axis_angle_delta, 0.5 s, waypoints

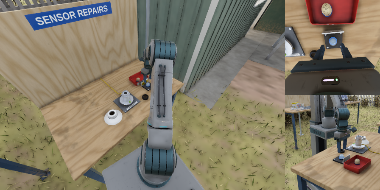R 585 -311 81, 0 0 -100, 22 -98 0, 53. Base. Camera -9 108 694, 57 -35 -74, -53 -85 0

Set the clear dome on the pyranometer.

position: 0.0 -0.3 -4.8; gripper: 4.6
base: 0.0 0.0 0.0
